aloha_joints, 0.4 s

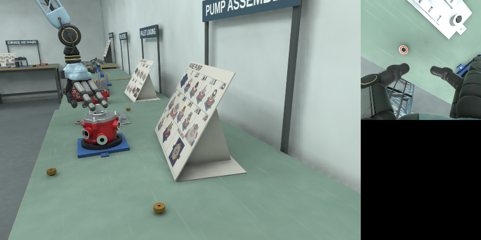R joints -25 22 -16 133 13 25 59, 514 85 92, 2 0 -100, 49 -87 1, 48, tips 0 -39 164, 30 122 159, 0 32 160, -30 125 157. Torso joints 528. Base. Camera 438 -1063 338, 40 87 -28, 91 -42 -2
[-0.434, 0.385, -0.275, 2.329, 0.226, 0.435, 1.035, 0.32, 0.000, -0.039, 0.164, 0.030, 0.122, 0.159, 0.000, 0.032, 0.160, -0.030, 0.125, 0.157, 0.528, 0.000, 0.000, 0.000]

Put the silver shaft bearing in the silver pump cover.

[-0.514, 0.502, -0.224, 2.318, 0.323, 0.339, 1.165, 0.30, 0.000, -0.037, 0.160, 0.030, 0.124, 0.157, 0.000, 0.032, 0.160, -0.030, 0.125, 0.157, 0.528, 0.000, 0.000, 0.000]
